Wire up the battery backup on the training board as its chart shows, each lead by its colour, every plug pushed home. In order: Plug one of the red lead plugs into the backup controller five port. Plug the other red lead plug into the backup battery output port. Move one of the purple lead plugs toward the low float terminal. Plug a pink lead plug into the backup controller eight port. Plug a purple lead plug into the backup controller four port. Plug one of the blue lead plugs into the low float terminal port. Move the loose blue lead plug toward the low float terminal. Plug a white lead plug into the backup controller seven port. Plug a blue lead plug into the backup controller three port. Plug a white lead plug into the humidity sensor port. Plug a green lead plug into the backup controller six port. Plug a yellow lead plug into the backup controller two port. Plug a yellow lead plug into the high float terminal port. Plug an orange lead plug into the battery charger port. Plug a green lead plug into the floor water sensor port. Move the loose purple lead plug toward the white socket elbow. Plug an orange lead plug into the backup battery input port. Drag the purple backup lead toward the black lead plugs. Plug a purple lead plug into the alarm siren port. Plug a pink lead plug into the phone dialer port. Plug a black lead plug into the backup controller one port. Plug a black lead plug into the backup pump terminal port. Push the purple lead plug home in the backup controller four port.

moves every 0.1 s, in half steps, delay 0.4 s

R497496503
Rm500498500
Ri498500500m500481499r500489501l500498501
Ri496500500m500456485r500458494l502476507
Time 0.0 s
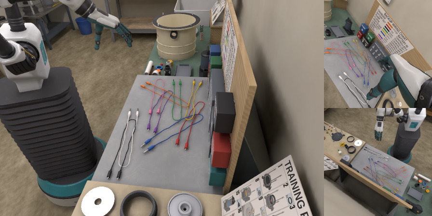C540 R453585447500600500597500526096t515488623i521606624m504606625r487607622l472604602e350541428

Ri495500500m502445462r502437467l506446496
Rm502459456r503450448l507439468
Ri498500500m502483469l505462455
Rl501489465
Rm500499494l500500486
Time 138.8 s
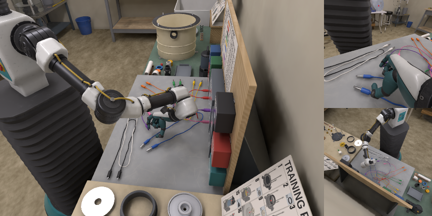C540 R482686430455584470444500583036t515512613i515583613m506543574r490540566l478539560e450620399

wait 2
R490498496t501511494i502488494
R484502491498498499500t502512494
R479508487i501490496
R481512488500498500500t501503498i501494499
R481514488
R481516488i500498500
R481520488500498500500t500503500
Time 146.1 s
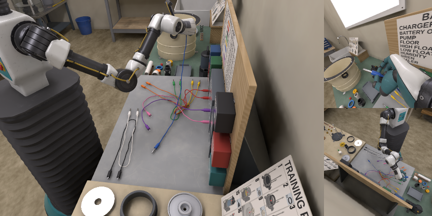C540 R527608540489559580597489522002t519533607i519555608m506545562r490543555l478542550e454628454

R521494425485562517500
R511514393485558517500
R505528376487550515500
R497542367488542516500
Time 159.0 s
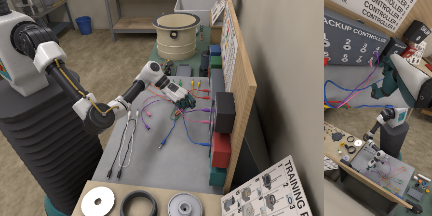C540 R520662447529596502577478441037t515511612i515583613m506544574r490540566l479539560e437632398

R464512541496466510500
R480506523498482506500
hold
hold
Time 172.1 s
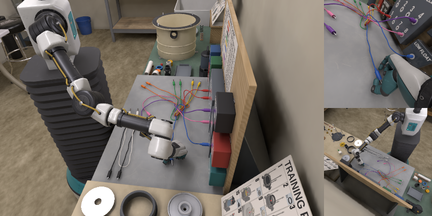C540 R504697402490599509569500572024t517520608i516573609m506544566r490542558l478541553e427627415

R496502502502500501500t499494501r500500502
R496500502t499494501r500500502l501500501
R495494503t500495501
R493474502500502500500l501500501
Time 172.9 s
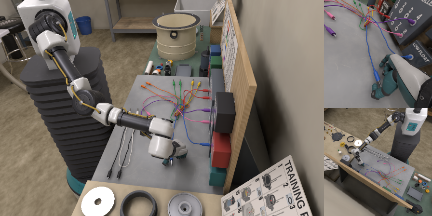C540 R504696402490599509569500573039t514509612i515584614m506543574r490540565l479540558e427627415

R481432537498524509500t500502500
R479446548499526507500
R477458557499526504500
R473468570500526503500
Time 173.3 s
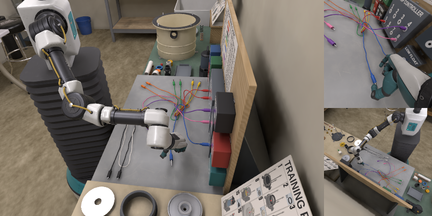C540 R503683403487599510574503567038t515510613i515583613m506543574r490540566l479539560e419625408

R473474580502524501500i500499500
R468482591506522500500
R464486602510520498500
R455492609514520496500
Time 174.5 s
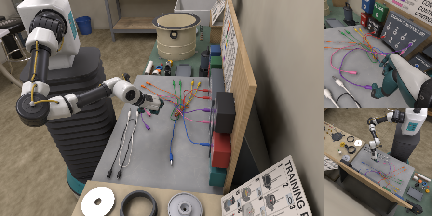C540 R479669451491595530597501526036t515511613i515582613m506543574r490540566l478539560e388615393

R431556509514520502500
R453558512510512501500
R474548517507504501500
R494528516504498501500
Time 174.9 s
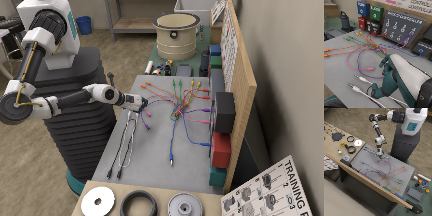C540 R460673461498589546600499506036t515511613i515582613m506543574r490540566l478539560e371612394

hold
R502502501
hold
hold
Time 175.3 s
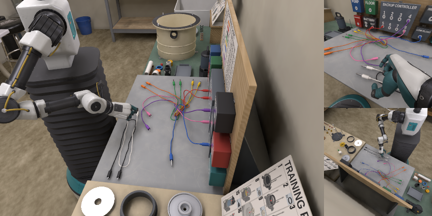C540 R449684463502585553600500496036t515511613i515582613m506543574r490540566l478539560e351625409

hold
R503498503
R507500504
hold
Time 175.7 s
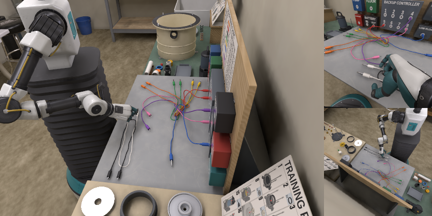C540 R449686464501584554600500497036t515511613i515582613m506543574r490540566l478539560e351626410

hold
hold
R501502511t502511494i502488495
R503506521t502512494
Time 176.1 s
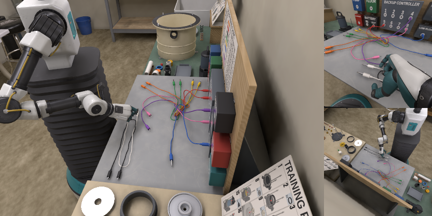C540 R449686464501584554600500497036t515511613i515582613m506543574r490540566l478539560e351627411

R503510527
R503512527t501503498i501495498
R502516525i500497499
R502520525498500499500
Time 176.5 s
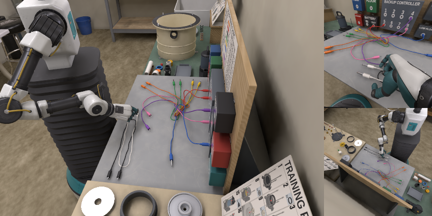C540 R449686464501584554600500497032t515514612i516579612m506543574r490540566l478539560e351628412

R503522527t500503500
R503524524t500503499i501496499l501500499
R501522517t500503500i500500501l501500500
R498520506t500503499i500496499m500500499r500501499l500500499
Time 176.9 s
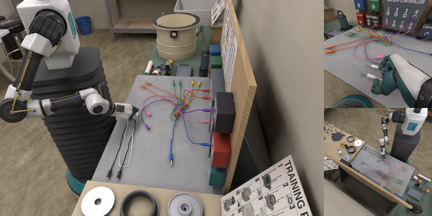C540 R450689469501584554600500497017t517523606i517568607m506543574r490540566l478539560e348636424

R496512502t500500501i499502500m500501500r500501500l500500501
R494510500
R495508503m500500501r500500501
R496508502
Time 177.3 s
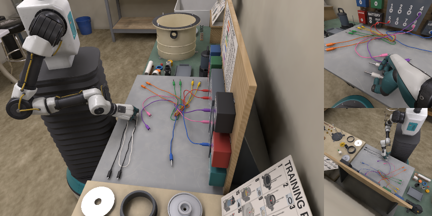C540 R450694474502584554600500497013t517526606i518566607m506543574r490540566l479539559e346642436

R497508503
R499508502
Rl500500499
hold
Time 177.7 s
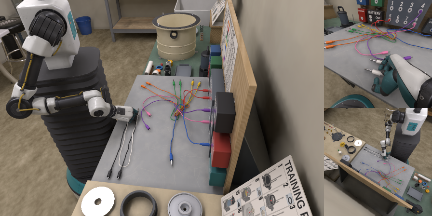C540 R448697473502584554600499497014t517526607i517567607m506544574r490541566l479539560e345642437

hold
Rt500505500i500496501
hold
Ri501495500
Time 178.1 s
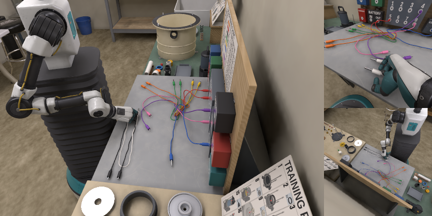C540 R448697473503585553600499497014t517526607i517568607m506543574r490540566l479539560e345642437

Ri501494500
Rt500501500
Rt500502500i501495500
Rt500503500i500500499
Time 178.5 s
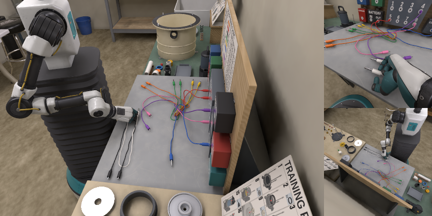C540 R448697473503585553600499497010t518529607i517565608m506543574r490540566l479539559e345642437

Rt500503500
Rt500502498i500495498
Rt501510494i502487494m500500497r500500498l500501498
Rt502517490i504481489r500500497l501500497
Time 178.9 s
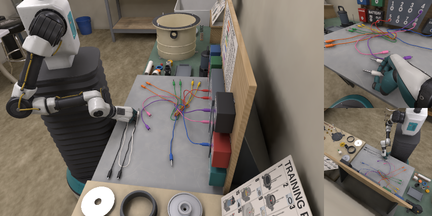C540 R448697473503585553600499497004t518532607i518559608m506543574r490540566l479539559e345642437

Rt502520489i504481488m500500497l501500497
R497506503m500500497r500500497l501501498
Rt502520488m500500497r500500497l501500498
Ri504481488m500500497l500500498
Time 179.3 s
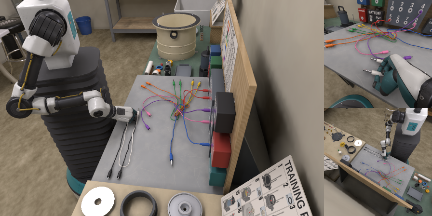C540 R448697473503585553600498498002t518534606i518557607m507543574r490540565l479539559e345642437

Rm500500497r500500497l500500498
hold
R502488501500504503500t502520488i504480487m500500497r500501497l500501498
R508460499500506503500
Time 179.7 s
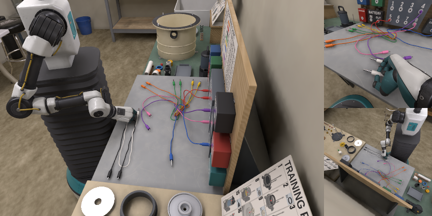C540 R449698473503585553600498498001t518534606i519557607m507543569r490541562l479540556e345642437

R524430497502514504500t502519489i504481488m500501497r500501497l500501498
R538416490502524510500t501515492i503485491l500501498
R556416485504534517500t501511494i502489494m500501498r500501498
R574416480507542519500t501513493i503487493m500501499
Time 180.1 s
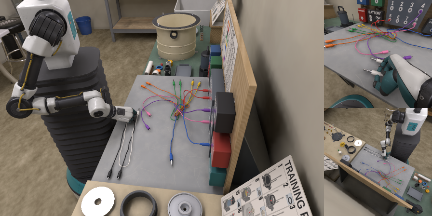C540 R448697473502585553600499497001t518534606i519557608m507543566r490541559l479540553e345642437

R592424474508548518500t501515491i503485491r500501499
R606430470508552518500t502517490i504483489r500501499
R614442470508554515500t502519488i504482487
R620452470508554512500t502521487i504480486
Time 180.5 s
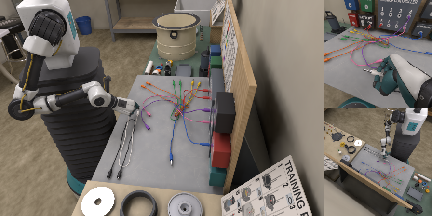C540 R457680471506584554597508478001t518534607i519556608m507545563r490542556l478542551e354646434

R621460471506556508500
R626466472506558505500i504480486
R626474475503560503500
R630480476500564500500
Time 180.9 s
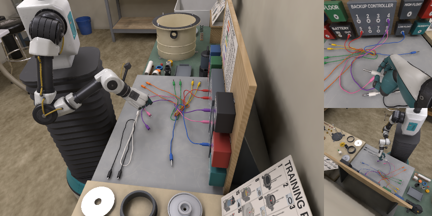C540 R476668465515582556584519450001t518534607i519556608m507545562r490543556l478542551e373653437

R621492481496564499500
R610502484493564499500
R590518489492562501500
R569538494492562501500
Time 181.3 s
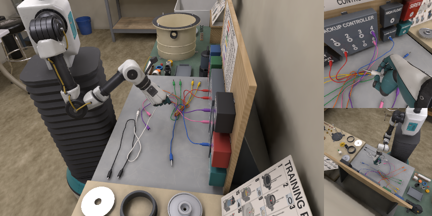C540 R506661458536580548552526419001t518534607i519556608m507545562r490543556l478542551e408656457

R543562500496556502500
R520584504504544501500
R511582502507528501500
R517560499506512500500t502519488i504481487
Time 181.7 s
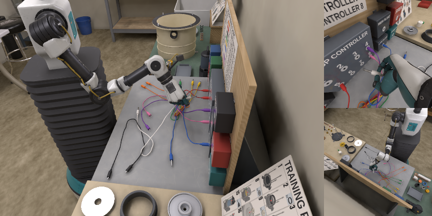C540 R526661454551581529517524404001t518534607i519556608m507545562r490543556l478542551e424651469

R518532497t502521487i504480486
R508514499t501518490i503483489
Rt501513493i503487493m500500499r499501499l500501499
hold
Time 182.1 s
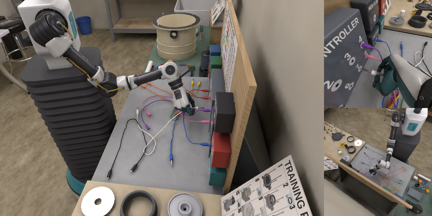C540 R532676453556582513486525404001t518534607i519556608m507545562r490543556l478542551e430647475

Rt501510494i502489494
Rm500500501l500499501
Rr500500501
R497496500
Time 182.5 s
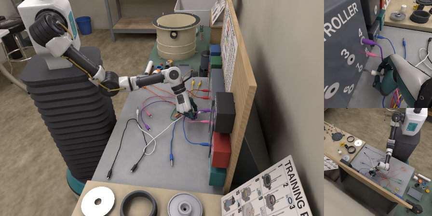C540 R535681453556582513485526405001t518534607i518556608m507545562r490543555l478542550e432645474

hold
hold
hold
hold
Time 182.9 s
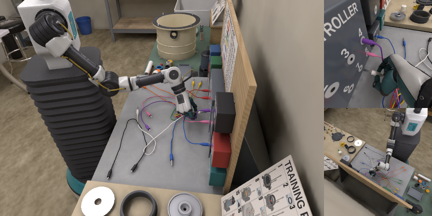C540 R535681453556582513485526405002t518534607i518556608m507545562r489544555l477542551e432645474

R502498501502502504500
R506496500502504513500
R508496499502504515500
R506496500502504515500
R506496500502504513500
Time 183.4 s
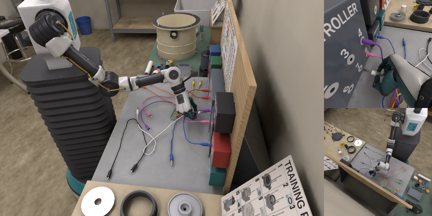C540 R535681452556582513485526405002t518534607i518556608m507545562r490544556l477542551e432645474

R506494500500502506500
R506494500
R506496500
R507496498
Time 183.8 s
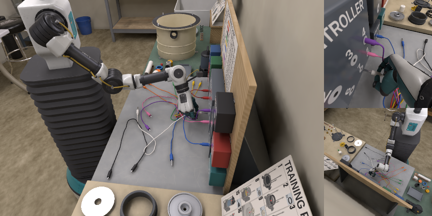C540 R536681452549586513480526405002t518534607i519556608m507545563r490544556l477542551e438641474

R508496499
R508496499
R508496499
hold
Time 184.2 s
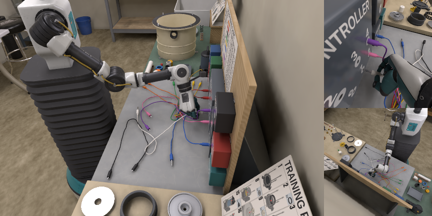C540 R538681452547588513478525406002t518534607i518556608m507545563r490544556l477542551e440639474

hold
R496496502t501513494i502487493l501500500
Ri503487493
hold
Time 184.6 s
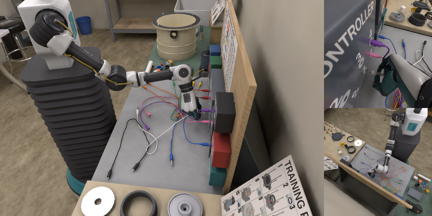C540 R540681452547588513478525406002t518534607i518556608m507545563r490544556l477542551e442637474

R500496503t501513493
hold
hold
Rt501511495i502489494
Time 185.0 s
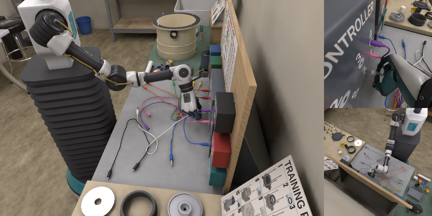C540 R539681451547588513478525406002t518534607i521556609m507545563r490544556l478542551e442637474

R502496501
R507494501
R513492501t501512494i502488493
R517492502t502514492i503486491
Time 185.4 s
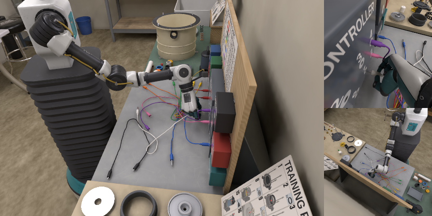C540 R540681452547588513478525406002t517534607i518556609m507545563r490544556l478542551e442637474

R520494502t502516491i501484490
R521492503t503518490i499482488
R519494503t504519489i502480486
R520494502t505521488i504479485
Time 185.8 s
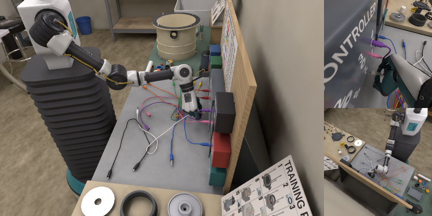C540 R540681451546588513478525406002t517534607i520556609m507545563r490544556l478542551e443636474

R524496500
R528496498
R527496500
hold
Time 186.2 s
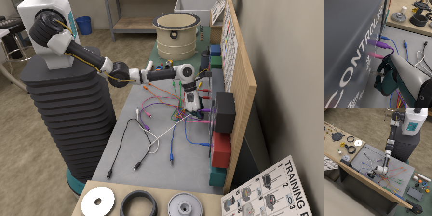C540 R543680451546588512478525406001t514535606i518557609m507545563r490544556l478542551e446633474

hold
hold
hold
hold
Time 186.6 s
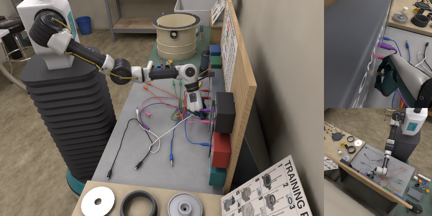C540 R546680451546588512478525406001t513535606i518557609m507545563r490544556l478542551e450629474

hold
hold
R505496504t507520489
R497496503500500500500t505511496i502488493m500499503r500499502l500499501
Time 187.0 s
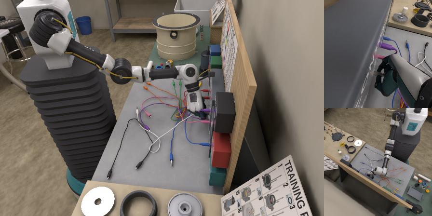C540 R546680451546588512477525406001t513535606i518557609m507545563r490544556l478542551e450629474

R495496503t502494505i499508502m500498507r500498506l501499503
R495494503t500479507i497524504m500499506l501498507
R493494505t500478506i497527504m500499506l501499504
R488488505t499484502i498524502m500500506r500500502
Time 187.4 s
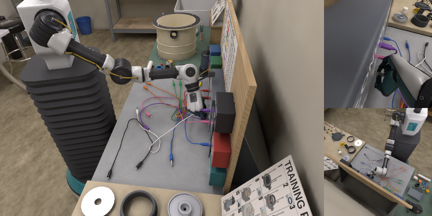C540 R546680451547588512478525406001t513535606i518557609m507545563r490544556l478542551e449630474

R475468504499500502500t500493500i499516500r500500502l500500502
R465444507497502503500i498512500
R457414516496504507500r500500502
R451398516492508512500t501500500i500499500l501500501
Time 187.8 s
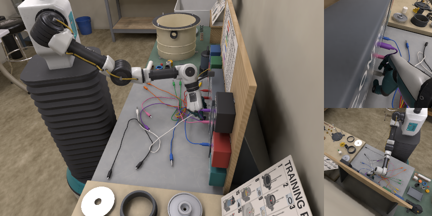C540 R546680451546588512477525406026t514518613i516575613m507543570r490542562l479540556e448631475

R438420483488520511500i501496500l501500501
R430464441483532507500i501493500r500499501
R423506409480538501500i501494500
R422528397481538494500i500495500
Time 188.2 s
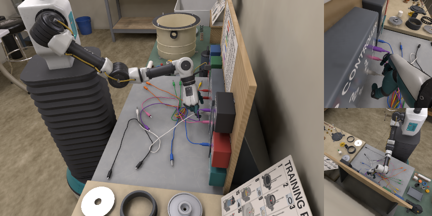C540 R540671453545589511476523406041t514511613i514591613m507543574r490542564l478539558e445635476

R421540399481538491500r500499501
R421538402481540491500
R419538407483546493500
R418542415484548494500
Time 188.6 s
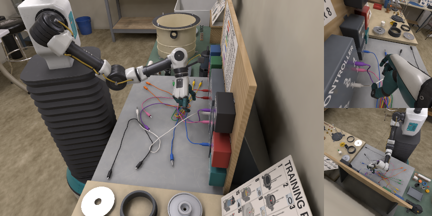C540 R527661443541591493457513410037t515512613i515585613m507543574r490541565l479539559e441638473

R428556431487546499500
R444568448492540503500
R467564471496526505500
R482546487499512504500
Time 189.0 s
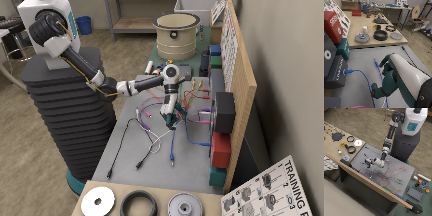C540 R511670421541586471435506425036t515512613i515582613m507543574r490540566l479539559e431646462

R493524499
hold
hold
hold
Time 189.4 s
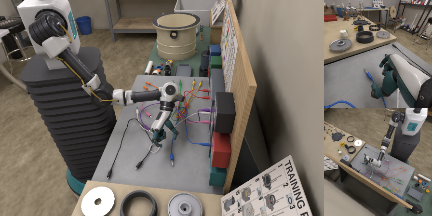C540 R499683409531584455417501445036t515512613i515582613m507543574r490540566l479539559e428647456

hold
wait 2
R499494502
hold
hold
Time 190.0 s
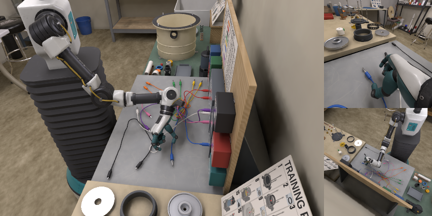C540 R499686408529584455416500446036t515512613i515582613m507543574r490540566l479539559e428647456

hold
R502500494500502500500t501505494i502494494
R508504485t501511494i502488495
R510508482t501511495
R510510482t500505498i500496498m500500499r500500499
R509514484t500501499i500498499m499500500r500501500
